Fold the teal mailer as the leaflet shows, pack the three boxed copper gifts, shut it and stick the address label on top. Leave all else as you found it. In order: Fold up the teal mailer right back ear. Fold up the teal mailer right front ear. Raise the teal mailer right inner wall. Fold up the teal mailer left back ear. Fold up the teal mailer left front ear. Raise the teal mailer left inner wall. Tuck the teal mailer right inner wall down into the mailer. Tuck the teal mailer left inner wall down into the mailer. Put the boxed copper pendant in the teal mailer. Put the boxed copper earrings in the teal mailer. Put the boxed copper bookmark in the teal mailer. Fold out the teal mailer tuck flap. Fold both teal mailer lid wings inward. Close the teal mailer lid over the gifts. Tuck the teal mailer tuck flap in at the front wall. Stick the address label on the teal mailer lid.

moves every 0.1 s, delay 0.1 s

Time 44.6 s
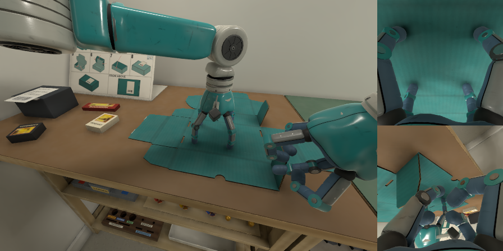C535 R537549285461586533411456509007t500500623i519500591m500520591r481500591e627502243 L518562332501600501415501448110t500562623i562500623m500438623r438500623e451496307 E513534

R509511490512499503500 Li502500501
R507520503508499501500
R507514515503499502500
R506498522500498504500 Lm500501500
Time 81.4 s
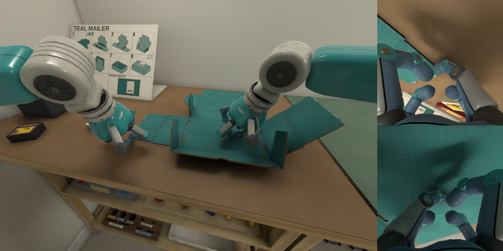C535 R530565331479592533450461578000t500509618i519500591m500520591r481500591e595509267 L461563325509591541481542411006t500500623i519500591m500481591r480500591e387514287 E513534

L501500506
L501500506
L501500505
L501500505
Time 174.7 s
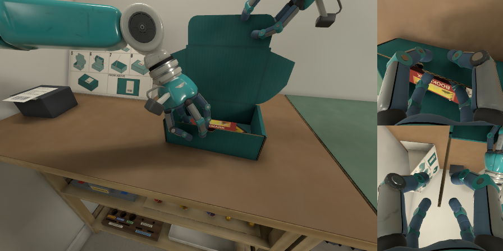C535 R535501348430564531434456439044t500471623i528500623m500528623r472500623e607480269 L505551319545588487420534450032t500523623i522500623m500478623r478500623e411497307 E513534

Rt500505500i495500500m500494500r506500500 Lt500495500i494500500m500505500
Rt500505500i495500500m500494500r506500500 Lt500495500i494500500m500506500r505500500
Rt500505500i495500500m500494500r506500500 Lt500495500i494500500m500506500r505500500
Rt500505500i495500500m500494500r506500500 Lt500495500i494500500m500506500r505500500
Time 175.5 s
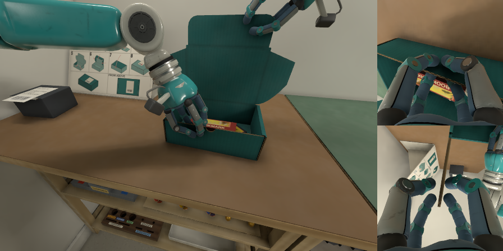C535 R535501348430564531434456439017t500484623i517500623m500514624r485500624e607480269 L505551319545588487420534450008t500510623i510500624m500489624r488500624e411497307 E513534

Rt500505500i495500500m500493499r506500499 Lt500498499i496500498m500504498r503500499
Rt500505500i494500500m500494500r506500500 Lt500489493i483500489m500519489r516500490
Rt500505500i494500500m500499500r501500500 Lt500481486i471500477m500531477r528500478
Rt500505500i499500499m500500499 Lt500476480i465500467m500536467r534500469
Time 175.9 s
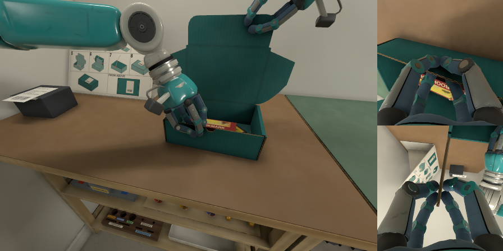C535 R535501348429564531434456439006t500490623i512500624m500509624r489500624e607480269 L505551319545588487420534450003t500507623i507500624m500491624r491500623e411497307 E513534

Rr500500499 Lt500477481i466500468m500535469r532500471
Rt500509494i483500490m500482490r518500490 Lt500478482i467500469m500534470r532500472
Rt500518487i470500480m500470479r530500479 Lt500478483
Rt500524480i463500469m500463468r536500469
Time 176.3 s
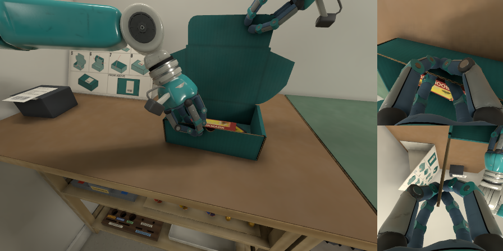C535 R535501348430564531434456439001t500493623i510500623m500507623r491500623e607480269 L505551319545588487420534450001t500506622i507500623m500492623r492500622e411497307 E513534

R499500496506500498500i465500470m500465469r534500470e507497496
R497502490517500495500r533500471e518500488
R496505484524500492500i466500471m500466470e523504483
R496507482526500492500
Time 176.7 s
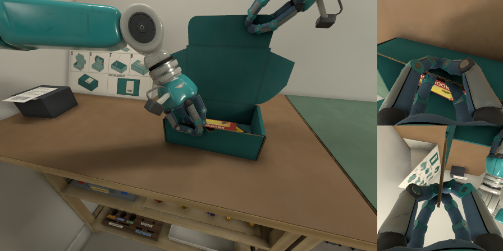C535 R534501346433561541432470433000t500494622i509500623m500507623r492500622e614480265 L505551319545588487420534450001t500506622i507500623m500492623r492500622e411497307 E513534

R496509484526501492500
R496510484526500492500
R496511485525500492500
R497511487525500492500
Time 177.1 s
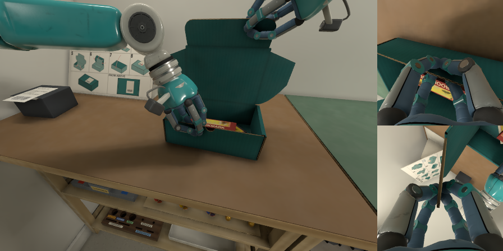C535 R532504339439546565431510428000t500494622i509500623m500507623r492500622e620485258 L505551319545588487420534450001t500506622i507500623m500492623r492500622e411497307 E513534

R498511490526500492500
R499512494526501492500
R500512497527501492500
R501512502527501492500
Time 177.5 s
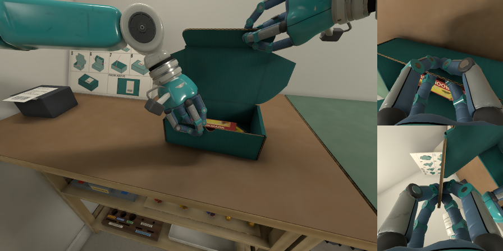C535 R531507336444525579435545439000t500494622i509500623m500507623r492500622e620501252 L505551319545588487420534450001t500506622i507500623m500492623r492500622e411497307 E513534

R502512506527501492500
R503512509527500492500
R504512512526500493500
R505512514527501493500
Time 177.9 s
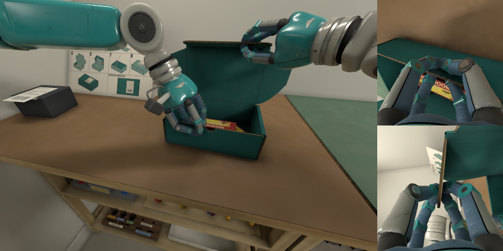C535 R532511339445502583441569459000t500494622i509500623m500507623r492500622e613520244 L505551319545588487420534450001t500506622i507500623m500492623r492500622e411497307 E513534

R505512514527501492500
R505512515527500492500
R505513515527500492500
R505513514527501493500i467501471r533501472e445523499
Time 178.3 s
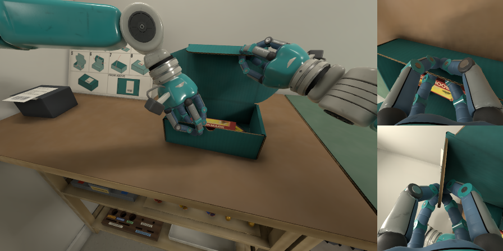C535 R534517345443477579450586490000t500494622i509500623m500507623r492500622e593537238 L505551319545588487420534450001t500506622i507500623m500492623r492500622e411496307 E513534

R504510510521501495500e460510505
R502504504510500498500e481503504
R500496497496500501500
R498488489483500505500
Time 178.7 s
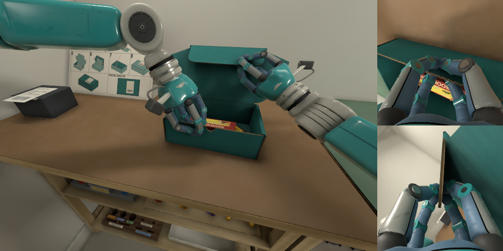C535 R535520348442465574455589508000t500494622i508500623m500507623r492500622e585540239 L505551319546588487420534450001t500506622i507500623m500492623r492500622e412497307 E513534

R496483484476500508500
R495481482473500509500
R495482483472500509500
R496484487472500509500e545451521
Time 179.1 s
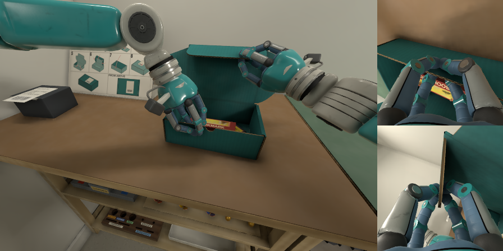C535 R534515343445485582446582479000t500494622i508500623m500507623r492500622e607528241 L505551319545588487420534450001t500506622i507500623m500492623r492500622e411497307 E513534

R497486490472500508500e533450522
R498487491473500508500
R498488492473500508500t500523481i467501472r533501473
R498488493473500508500
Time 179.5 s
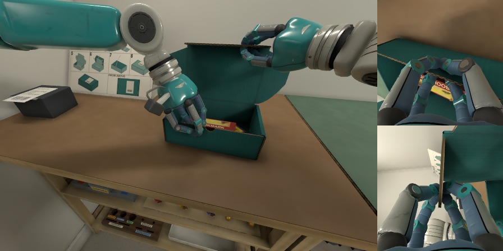C535 R532510339445513583437559449000t500494622i508500622m500507623r492500622e619506250 L505551319545588487420534450001t500506622i507500623m500492623r492500622e411497307 E513534

R499491494479500506500i468501473r532501473 Lt500479484i466499468m501534470
R500495496489500503500i468501473r532501473
Ri468501473r532501473
Ri469501473r532501473
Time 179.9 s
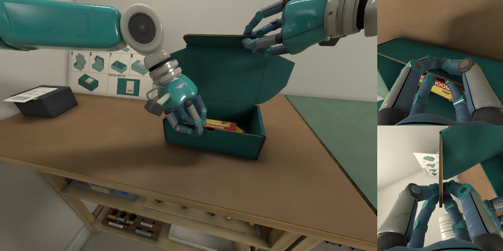C535 R532508337444529577434540437000t500494622i507500622m500507623r492500623e621495254 L505551319545588487420534451001t500506622i507500623m500492623r492500622e411497307 E513534

Ri469501473r532501473
Rt500513491i482501488m500480487r518501488 Lt500489493i480500486m501520487r518500488
Rt500499500i499500500m500499500r501500500 Lt500499500i499500500m500501500r501500500
Rt500499500i501500500m500501500r499500500 Lt500501500i501500500m500499500r499500500
Rt500498500i502500500m500503500r497500500 Lt500502500i503500500m500497500r497500500
Rt500497499i503500499m500503499r497500499 Lt500503499i503500499m500497499r497500499
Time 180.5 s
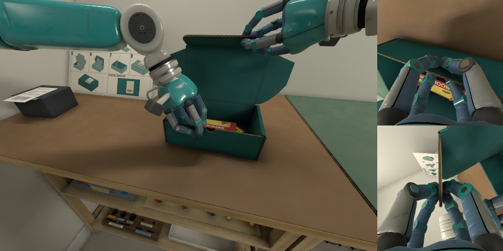C535 R532508337444529577434540437006t500491623i510500623m500509624r490500623e621496254 L505551319545588487420534450006t500509623i509500624m500490624r490500623e411497307 E513534

Rt500492499i508500499m500509499r492500499 Lt500508499i510500499m500492499r492500499
Rt500482500i518500500m500518499r483500500 Lt500518500i519500499m500483499r483500500
Ri515500501m500516500r486500501 Lt500515501i516500500m500485500r486500501
Rt500491501i510500501m500510501 Lt500509501i510500501m500490501r491500501
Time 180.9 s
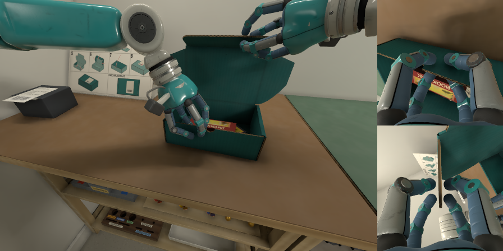C535 R532508337444529578433540437034t500476623i523500623m500523623r478500623e621496254 L505551319545588487420534450033t500524623i523500622m500477623r477500623e411497307 E513534

Ri503500500 Li503500501m500497501
Rt500501500r499500500
Rt500501500 L499498499
R500498498m500499500
R501498497 L499498499
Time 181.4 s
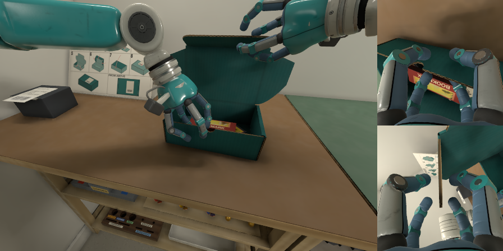C535 R532508337444529577434540437039t500474623i525500623m500526624r474500623e621496253 L505551319545588487420534450038t500526623i526500623m500474624r474500623e411497307 E513534

R505496493 L499497499
R509494486 L499496500
R516491477498501501500 L497492500
R524488469493502503500 L493485501
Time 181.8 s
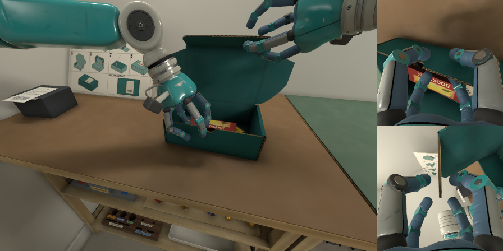C535 R536506331444529578433539437038t500474623i525500623m500526623r474500623e626494249 L504549319545588486420533450038t500526623i526500623m500474624r474500623e410496307 E513534

R526488469488502505500 L484474503503504499500
R523490475484503506500 L471462507509511496500
R519493484481504507500 L463457509513517493500
R518497492480504507500 L462461509516520492500
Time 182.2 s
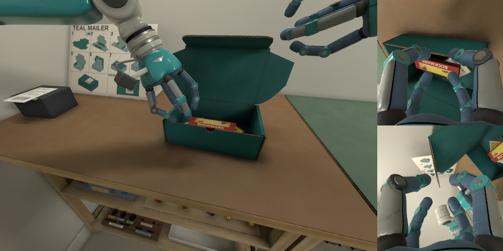C535 R547503320445542572427518434038t500474623i525500623m500525623r474500623e635481239 L493535322548587490416543467038t500526623i526500623m500474624r474500623e398488305 E513534

R520500498481504507500 L464465510518522491500
R521502504481504507500 L466467511518522491500
R520504508480504507500e500487500 L471471518517522491500e482493489
R519505511480504508500e498494503 L479476528518522491500e488495492
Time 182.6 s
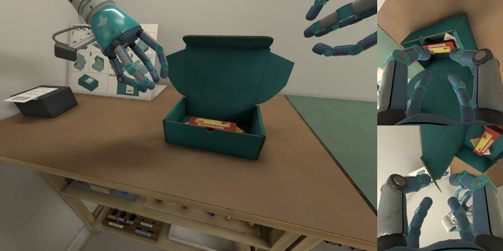C535 R556504322444555561423490437038t500474623i525500623m500525623r474500623e637471237 L478520329557582496419558509038t500526623i526500623m500474624r474500623e384482298 E513534

R519506512480504508500 L488482536518522491500e498500498
R520506512481504507500 L493484540518522491500e508504505
R518507512480504507500 L494487542518522491500
R517507514480504507500 L494486544519522491500
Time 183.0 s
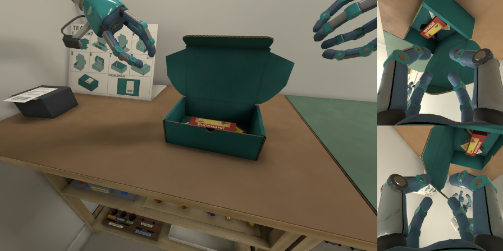C535 R564508327440565546422464449038t500474623i525500623m500525623r474500623e635472240 L474513346567574496437560549038t500526623i526500623m500474624r474500623e386484299 E513534

R509511519483503507500 L504493542517520492500
R497517526488503505500 L521503538514516493500
R487520526493502503500 L529512527509511496500
R482520518497501501500 L527517512505505499500
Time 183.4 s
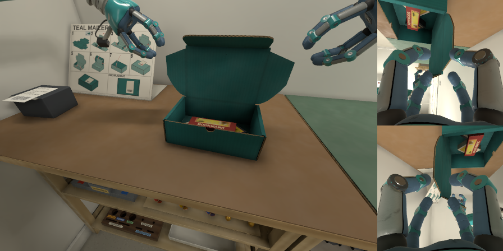C535 R563517338436568535424448461038t500474623i525500623m500525623r474500623e627478251 L483516362573568493458553574038t500526623i526500623m500474624r474500623e402488306 E513534

R482518509 L520517500
R486513505 L515513496
R491509504 L510508498
R496503502 L505503499
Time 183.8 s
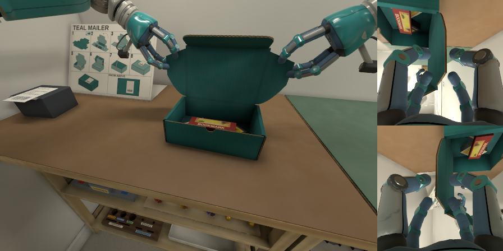C535 R558522340436568535423448462038t500474623i525500623m500525623r474500623e623482256 L489521362573568494458552575038t500526623i526500623m500474624r474500623e407491308 E513534

hold
hold
hold
hold
